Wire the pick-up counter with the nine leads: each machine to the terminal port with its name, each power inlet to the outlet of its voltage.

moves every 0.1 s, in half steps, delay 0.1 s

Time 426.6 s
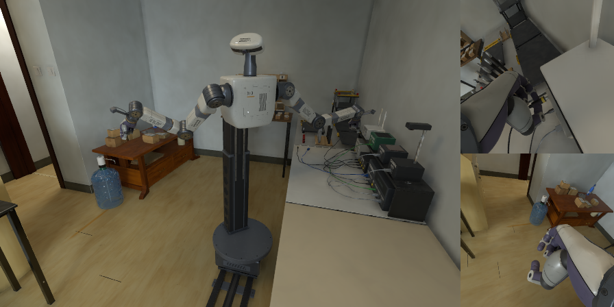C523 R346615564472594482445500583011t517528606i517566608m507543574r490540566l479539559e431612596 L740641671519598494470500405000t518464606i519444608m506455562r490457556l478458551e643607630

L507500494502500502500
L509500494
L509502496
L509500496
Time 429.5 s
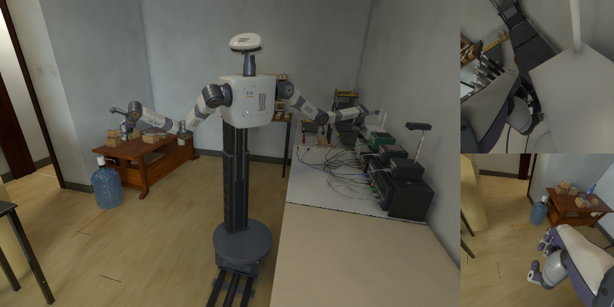C523 R345616564472594482445500583011t517528606i517566608m507543574r490540566l479539559e431612596 L745642669518598494469500405000t516462606i518443608m506455562r490457556l478458551e648601629

L500498502
L497498505
hold
L496498503
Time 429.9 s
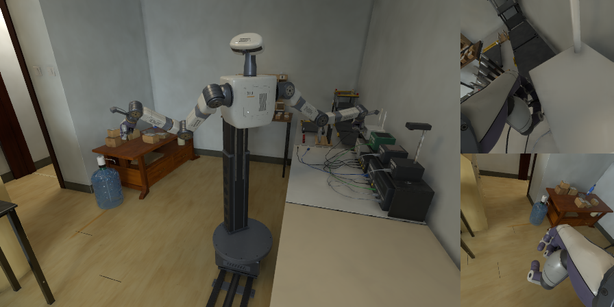C523 R346615564472594482445500583011t517528606i517566608m507543574r490540566l479539559e431612596 L745642669519598494469500405000t516462606i518443609m506455562r490457556l478458551e647602629

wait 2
L498500500500500500500
hold
L498500502
hold
Lt505475479i507528477
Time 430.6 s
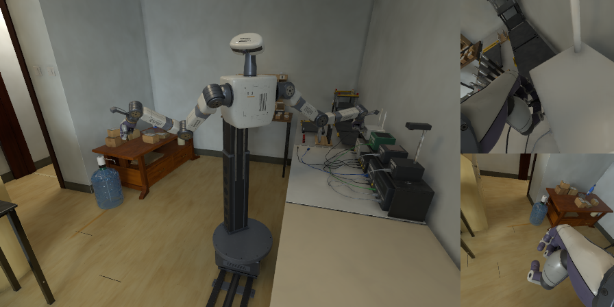C523 R346615564472594482445500583011t517528606i517566608m507543574r490540566l479539559e431612596 L745642669519598494469500405000t517462606i518443609m506455562r490457556l478458551e647603629

Lt502488493i503514493
Lt500501500i500499500
Lt500502500i500497500
Lt500504499i500495499
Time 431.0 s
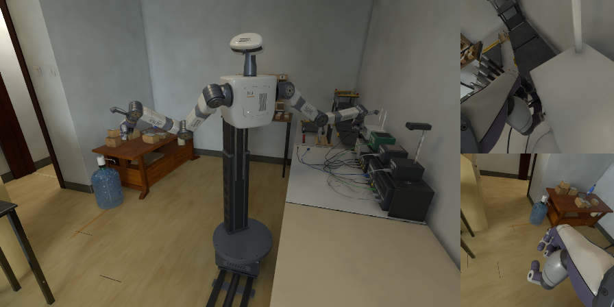C523 R346615564472594482445500583011t517528606i517566608m507543574r490540566l479539559e431612596 L745641669519598494469500405001t517464606i518441609m506455562r490457556l478458551e647603629

L500500500t500509500i499491499m500501504r500502503l501502502
Lt500509500i499493499m500501506r500501503l500501502
Lt500505501i499496500m500500506r500502506l500501504
Lt500501500m500500506l500501503
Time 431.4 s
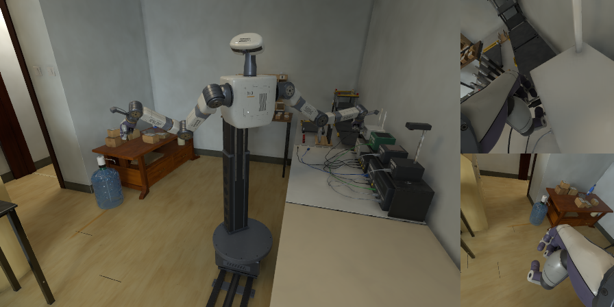C523 R346615564472594482445500583011t517528606i517566608m507543574r490540566l479539559e431612596 L745642669518598494469500405012t517473606i517434608m506456567r490458558l478459553e647603629

Lt500499500i500501500m500500506l501502505
Lr500500502l501501504
Lr500500502l501501504
Lm500500501r500500502l500500502
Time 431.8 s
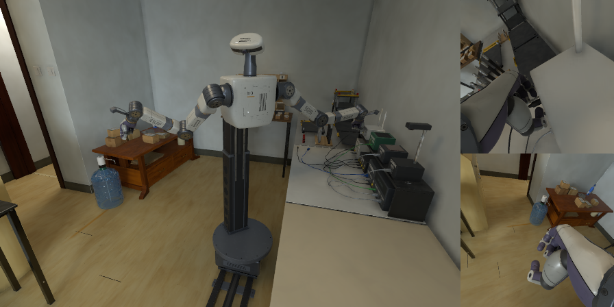C523 R346615564472594482445500583011t517528606i517566608m507543574r490540566l479539559e431612596 L745641669518598494469500405012t517472606i517434608m506456573r490459563l479461558e647603629

L498494502r500500502l500500501
L495488505
L483478508r500501501
L473470510500498500500
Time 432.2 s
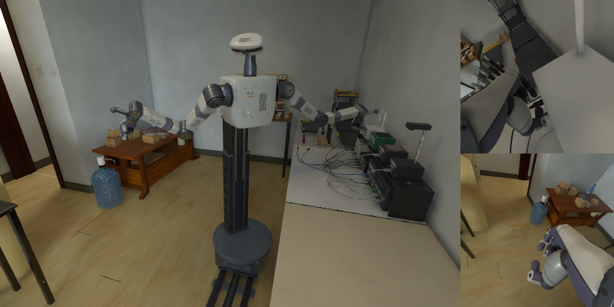C523 R346615564472594482445500583011t517528606i517566608m507543574r490540566l479539559e431612596 L744640670519598494469500405011t517472606i517434608m506456574r490459565l479461560e646603629

L456472513500494500500
L442482518500488500500
L431496522500478498500
L428508525499468496500
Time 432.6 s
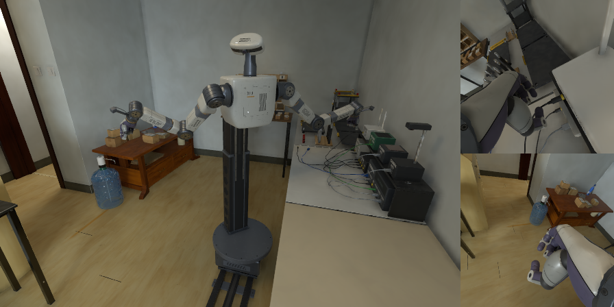C523 R346615564472594482445500583011t517528606i517566608m507543574r490540566l479539559e431612596 L734635673520598495475501403011t517472606i517434608m506456574r490460566l479461559e641609630

L426518527499464496500
L428520527499462496500
L426522527499462496500
L426524525502462498500
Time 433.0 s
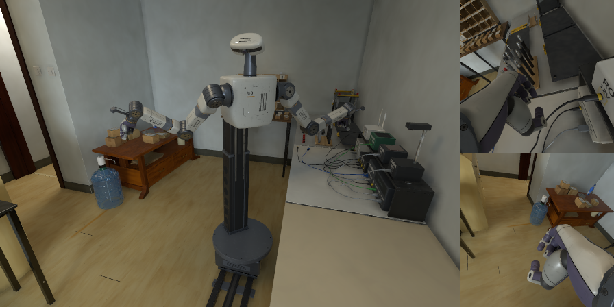C523 R346615564472594482445500583011t517528606i517566608m507543574r490540566l479539559e431612596 L718639679524597501503500400011t517472606i517434608m506456574r490460566l479461559e632619627

L424530526502460498500
L424534528501460496500
L424536528501462496500e463526491
L424536526501460496500e464524493
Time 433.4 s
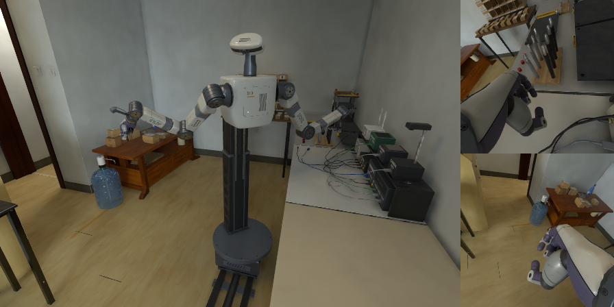C523 R346615564472594482445500583011t517528606i517566608m507543574r490540566l479539559e431612596 L704644684526596507527500404011t517472606i517434608m506456574r490460566l479461559e626624625

L426536527504460497500
L426536525504462497500
L426536527504462497500
L424536526501460496500
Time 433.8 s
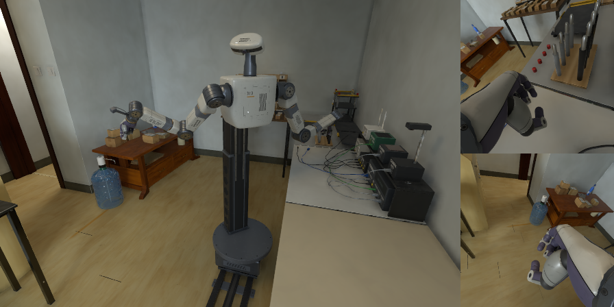C523 R346615564472594482445500583011t517528606i517566608m507543574r490540566l479539559e431612596 L688651690525595516552501415011t517472606i517434608m506456574r490460566l479461559e619628623

L424536526504460497500
L426536525504462497500
L426540527504462497500
L428542527504462497500
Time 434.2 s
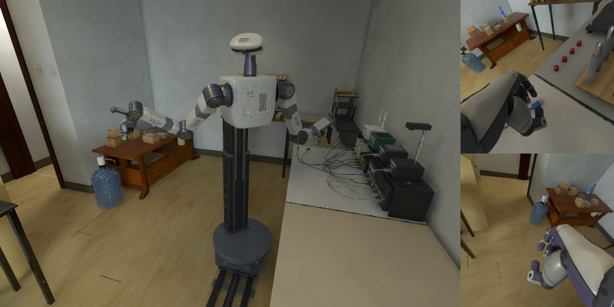C523 R346615564472594482445500583011t517528606i517566608m507543574r490540566l479539559e431612596 L673659695522594525574500432011t517472606i517434608m506456574r490460566l479461559e614631620

L428546527504460497500
L428548527504462497500
L428550525504462499500
L430550525506462499500
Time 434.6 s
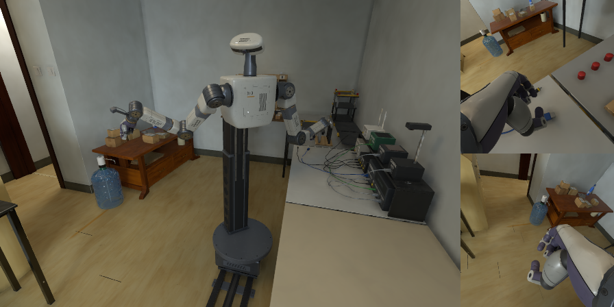C523 R346615564472594482445500583011t517528606i517566608m507543574r490540566l479539559e431612596 L655670702515593533591500458011t517472606i517434608m506456574r490460566l479461559e610633619

L443542522504468499500
L457530517502478500500
L477516509502488500500
L490506502
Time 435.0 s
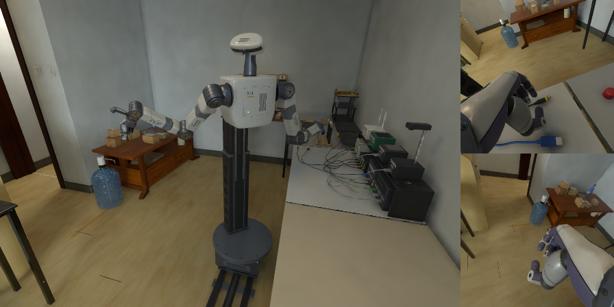C523 R346615564472594482445500583011t517528606i517566608m507543574r490540566l479539559e431612596 L646676705510592538597500474011t517472606i517434608m506456574r490460566l479461559e609633620

hold
hold
hold
L497514507500496500500
L492528512500490500500
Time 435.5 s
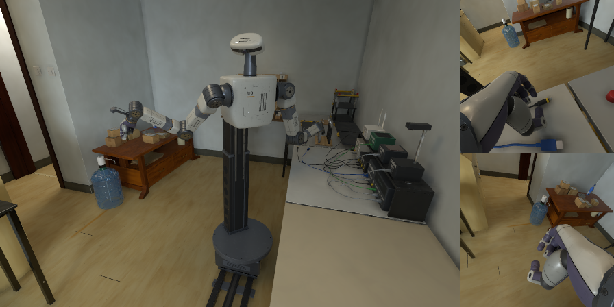C523 R346615564472594482445500583011t517528606i517566608m507543574r490540566l479539559e431612596 L646676705510592538597500475011t517472606i517434608m506456574r490460566l479461559e609633620

L489538515500488500500
L490540512500490500500
L493536507498494500500
L496526503
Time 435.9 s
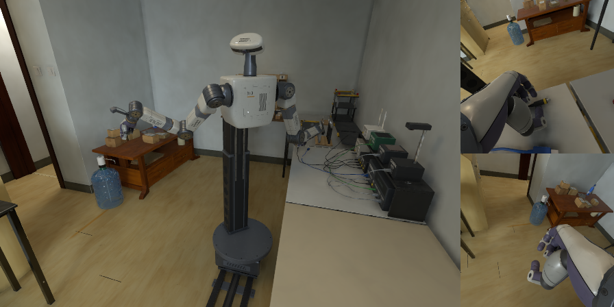C523 R346615564472594482445500583011t517528606i517566608m507543574r490540566l479539559e431612596 L643684708507592539598500482011t517472606i517434608m506456574r490460566l479461559e611632623

L500518500
L500514500
hold
hold
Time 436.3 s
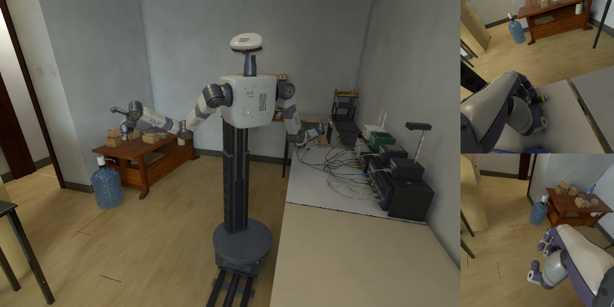C523 R346615564472594482445500583011t517528606i517566608m507543574r490540566l479539559e431612596 L643688708507592538598500482011t517472606i517434608m506456574r490460566l479461559e611632624

hold
L500502500
L500504500t500495500i500505500
hold
Li501505500
Li501505500
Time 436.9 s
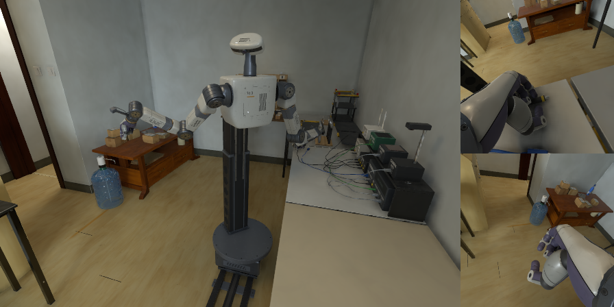C523 R346615563472594482445500583011t517528606i517566608m507543574r490540566l479539559e431612596 L643688708507592538598500482007t518469606i518438608m506456574r490460566l479461559e611631624

Li501505500
Lt500498500i500505500
Lt500497500i499500500
Lt501489495i502510494m500500499r500500499l500500499
